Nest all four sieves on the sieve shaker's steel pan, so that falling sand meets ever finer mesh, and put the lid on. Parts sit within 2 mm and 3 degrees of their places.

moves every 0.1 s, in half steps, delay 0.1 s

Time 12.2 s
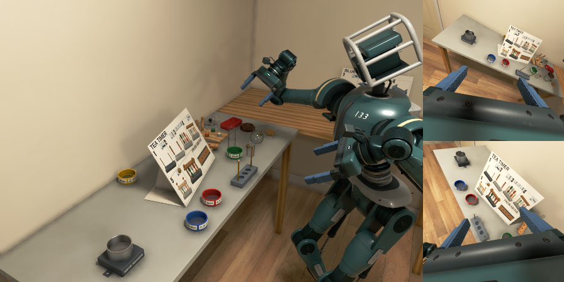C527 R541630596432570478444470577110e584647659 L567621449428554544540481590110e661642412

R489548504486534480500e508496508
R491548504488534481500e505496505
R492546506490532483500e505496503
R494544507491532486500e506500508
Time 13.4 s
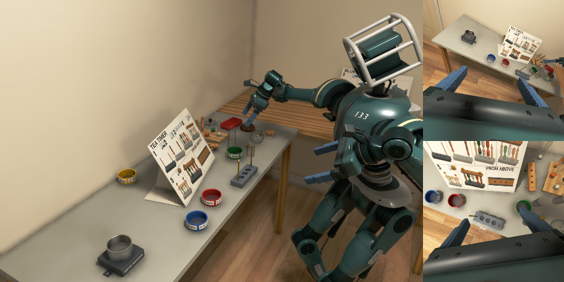C527 R537658601450586502501498600110e588645662 L567621449428554544540481590110e661642412

R503524507497518495500e503498503
R502522509499516496500e503500505
R503518507499514498500e502500500
R501514506499512498500e502500500
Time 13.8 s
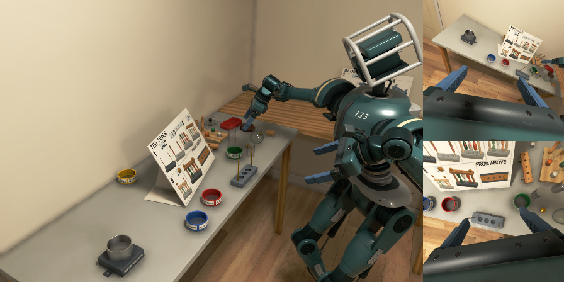C527 R538663603453588507514499599110e589645663 L567621449428554544540481590110e661642412

R501512504499508498500e502498500
R501512504499506498500e503498503
R501508502499506498500
hold
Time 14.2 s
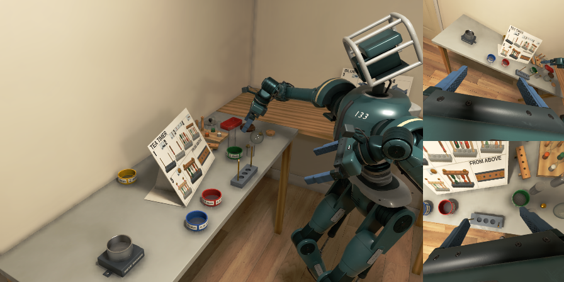C527 R538665603456589509520500598110e589645663 L567621449428554544540481589110e661642412

R500502500500502500500
hold
hold
hold
B503500497
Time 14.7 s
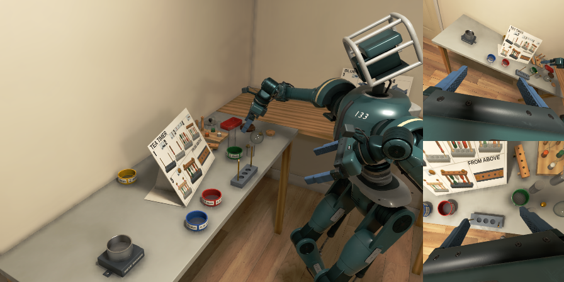C527 R538665603456589509521500598110e589645663 L567621449428554544540481590110e661642412

B512499488
B524497476
B536495465
B546494455
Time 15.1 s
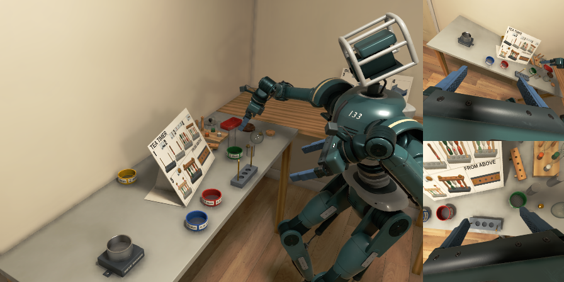C527 R532665610456589512527500596110e587645666 L551621454431554549546481587110e642642411

B554492447
B559491441
B560491439
B560491439
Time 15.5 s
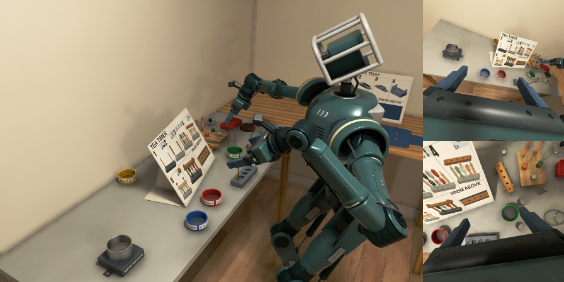C527 R519665630459589520544500590110e584645675 L510622473441554560561481577110e592642414

B557491442
B551492448
B544494456
B534496466
